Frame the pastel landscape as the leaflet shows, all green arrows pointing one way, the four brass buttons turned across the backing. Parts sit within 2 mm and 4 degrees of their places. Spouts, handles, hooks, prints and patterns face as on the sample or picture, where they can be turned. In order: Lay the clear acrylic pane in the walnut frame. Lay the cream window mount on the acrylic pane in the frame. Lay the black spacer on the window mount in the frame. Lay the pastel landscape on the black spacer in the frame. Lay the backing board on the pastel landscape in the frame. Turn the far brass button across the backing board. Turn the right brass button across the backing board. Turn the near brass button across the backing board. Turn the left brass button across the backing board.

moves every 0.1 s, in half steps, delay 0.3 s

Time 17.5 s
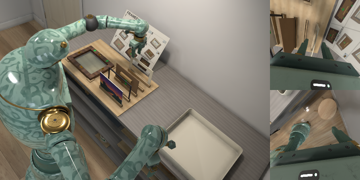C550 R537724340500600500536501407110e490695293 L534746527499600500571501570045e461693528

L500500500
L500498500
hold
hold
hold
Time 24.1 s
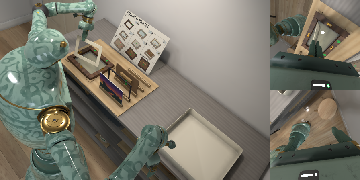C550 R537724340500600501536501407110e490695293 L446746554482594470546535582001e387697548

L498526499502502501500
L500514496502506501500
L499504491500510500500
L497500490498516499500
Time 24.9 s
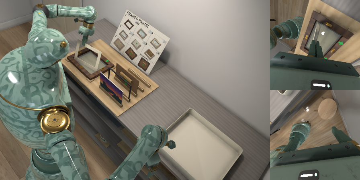C550 R537724340500600501536501407110e490695293 L445755552480594472551535578001e387698548

L496502488500516500500
L496500492500514500500
L496500492500510500500
L494500493
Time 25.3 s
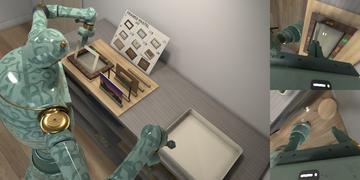C550 R537724340499600501536501407110e490695293 L445755550476594475561535571001e387698549

hold
hold
hold
L499500497500500500540
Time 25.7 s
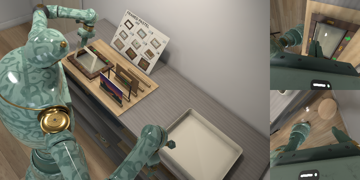C550 R537724340499600501536501407110e490695293 L444756548475594476566535566001e387698548

L499500497500500500540
L498500499500500500525
hold
L501502503
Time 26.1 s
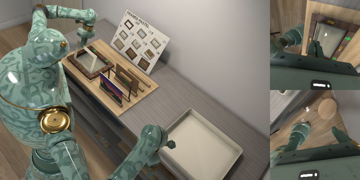C550 R537724340499600501536501407110e490695293 L444756548475594477567534566019e386698548

L511508511
L522518521
L534532534
L542546541
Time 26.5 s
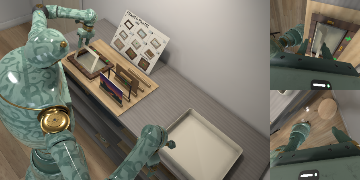C550 R537724340500600501536501407110e490695293 L444756548475594476566534566044e386698548

L542556541e557504508
L537562537
L529562532
L519560522
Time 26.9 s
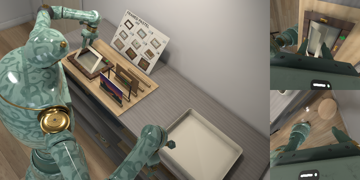C550 R537724340500600501536501407110e490695293 L450762554475594476566535566044e395699550

L513548516
L509534510
L508518507
L508506507
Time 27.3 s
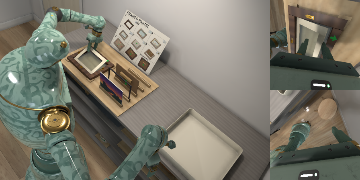C550 R537724340500600501536501407110e490695293 L457775561474594476566535566044e406702551

L506500507
L504500506
L503500503
hold
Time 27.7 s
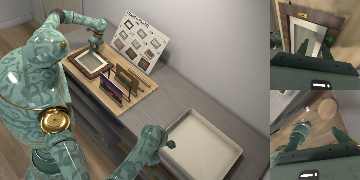C550 R537724340500600501536501407110e490695293 L459780562475594476566535566044e409703551

hold
hold
L501480498
L502460494
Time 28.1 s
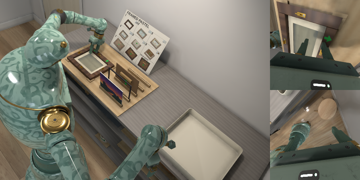C550 R537724340499600501536501407110e490695293 L459780563475594476566535566044e410704550

L511444476504500495500
L521436455510500491500
L530434437512500490500
L533436429513500488500
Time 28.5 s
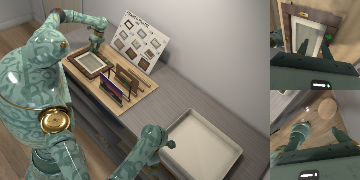C550 R537724340499600500536501407110e490695293 L460775563475594477567534566044e409702551

L537440424512500485500
L539440425512500485500
L540442423512500485500
L540444421511500487500
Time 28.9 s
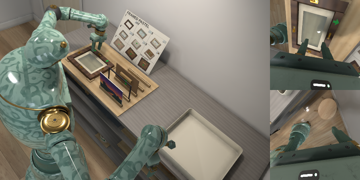C550 R537724340499600500536501407110e490695293 L466762549484598486569521569044e404698551

L544452418511500489500e541474498
L547460415508500490500
L550470412505500491500
L552482413504500495500
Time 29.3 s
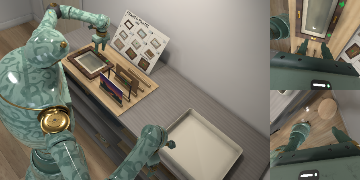C550 R537724340499600500536501407110e490695293 L475750533494600495571508570044e406695551

L556492412
L556498412
L555502416
L551502421
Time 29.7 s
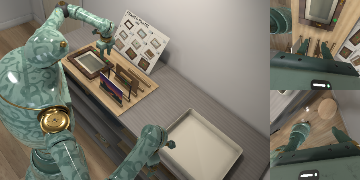C550 R537724340499600500536501407110e490695293 L486745515499600500571500571044e420690549

L542502434
L532502450
L521502467
L511500481
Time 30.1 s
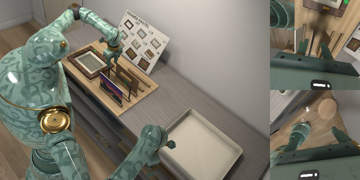C550 R537724340500600500536501407110e490695293 L497745498499600500571501571044e438687543

L505500491
hold
hold
hold
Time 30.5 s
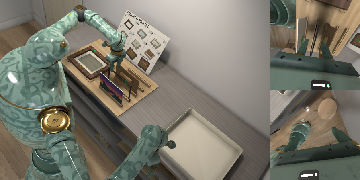C550 R537724340500600500536501407110e490695293 L501745492499600500571501571044e446687539

hold
L500516500
L499534502
L497544501
L497542501501502498500
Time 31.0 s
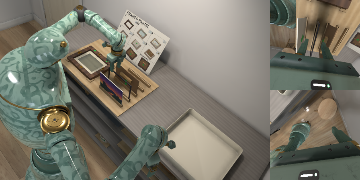C550 R537724340499600501536501407110e490695293 L501746492499600500571501571044e446687539

L498532499
L500518500
L500506500
hold
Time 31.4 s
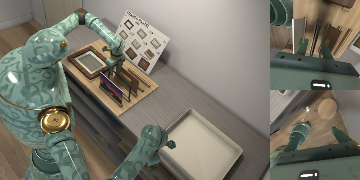C550 R537724340499600501536501407110e490695293 L501755492500600500571500570044e447691539

hold
hold
L500500500500500500460
L499500502500500500460
L500500500500500500467
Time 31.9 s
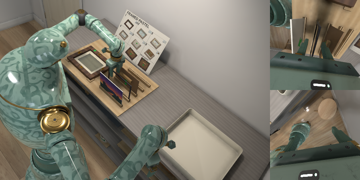C550 R537724340500600501536501407110e490695293 L501756492500600500572500570044e447693539

L498498499
hold
hold
L497488501
L497468503
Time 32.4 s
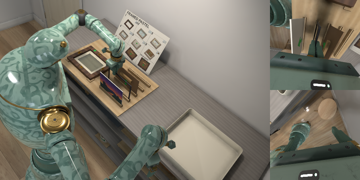C550 R537724340499600501536501407110e490695293 L501756492500600500571500570003e447693539

L483458517
L457460541
L435470565
L424480576
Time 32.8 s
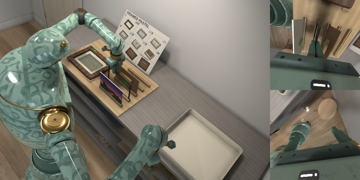C550 R537724340499600501536501407110e490695293 L501752493500600500572500570003e446691539

L419486579
L419488579
L419488581
L419488581501498503500
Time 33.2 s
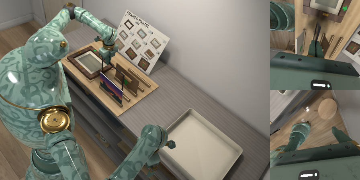C550 R537724340499600501536501407110e490695293 L487746506500600500572500570003e431689546

L420492581499496504500
L422494582493492506500
L427500581487488512500
L434506580481482516500
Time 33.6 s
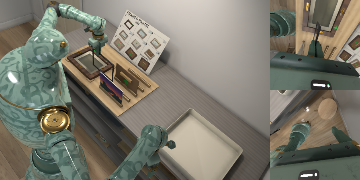C550 R537724340499600501536501407110e490695293 L471744522500600500571500571003e407692551

L441510576478478519500
L447510574478476519500
L453510563481478516500
L462508550484482513500
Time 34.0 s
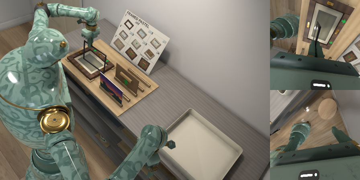C550 R537724340500600501536501407110e490695293 L456744539492599488563514577003e390695549

L474504535488488510500
L483502523493492506500
L491502514497496503500
hold
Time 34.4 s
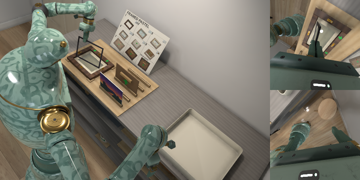C550 R537724340500600501536501407110e490695293 L448746551484595473549532581003e386697548

hold
hold
hold
hold
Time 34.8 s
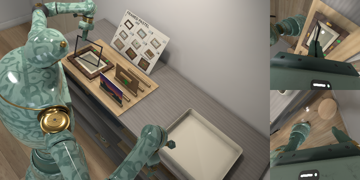C550 R537724340500600501536501407110e490695293 L446746554482594470546535582003e387697548

L500516500
L500532500499500502500
L500538500
L500534500
L497522497501506498500
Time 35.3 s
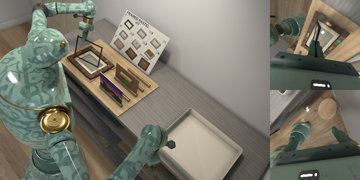C550 R537724340500600501536501407110e490695293 L446749554482594470546535582003e387697548

L496508492501512498500
L498500489500516500500
L497498486500520500500
L497498486500522500500
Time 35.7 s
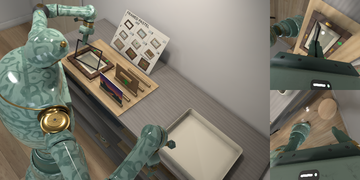C550 R537724340499600500536501407110e490695293 L446755553481594470548535580003e387698549

L494498487500520500500
L496500488500518500500
L496500488500516500500
L497500490500512500500
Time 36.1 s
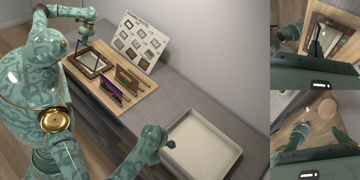C550 R537724340499600500536501407110e490695293 L445755550477594474559535573003e387698549

L495500492
L495500496500502500500
hold
hold
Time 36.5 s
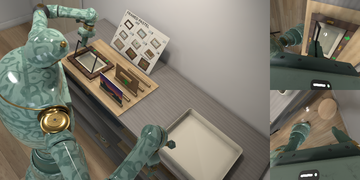C550 R537724340499600501536501407110e490695293 L445755548474594476566535566003e388698549

L500500500499500502540
L500500500499500502540
L498500499500500500532
hold
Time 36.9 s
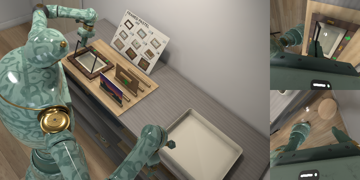C550 R537724340499600501536501407110e490695293 L444755548475594476566535566003e387698548

L501500503
L511508511
L522518521
L534534534
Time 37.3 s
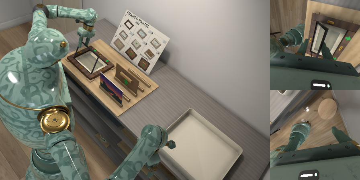C550 R537724340500600501536501407110e490695293 L444755548474594476566535566044e387698548

L542546541e556500510
L542558541e561502508
L537564539
L527566529
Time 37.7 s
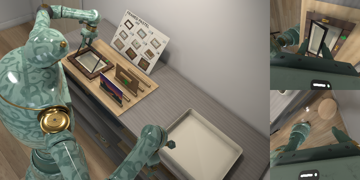C550 R537724340500600501536501407110e490695293 L450760553474593476566536566044e393698550

L520562520
L514550514
L509536510
L508520507
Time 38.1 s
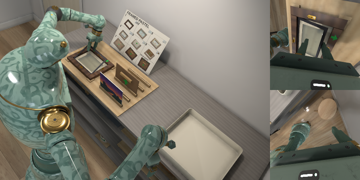C550 R537724340500600501536501407110e490695293 L457773560474593475566536566044e405700551

L508506507
L505500508
L504498506
L503500503
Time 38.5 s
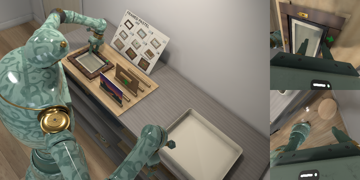C550 R537724340500600501536501407110e490695293 L459780562474593475566536566044e410703551

hold
hold
hold
L499480497500502500500
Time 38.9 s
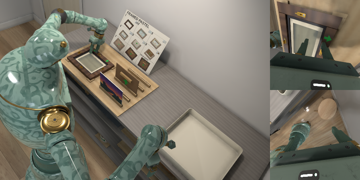C550 R537724340500600501536501407110e490695293 L460780563474593476566536566044e411703550

L500458494501508498500
L505444474500530494500
L509440454498552489500
L512442438497568484500
L515448433498576482500
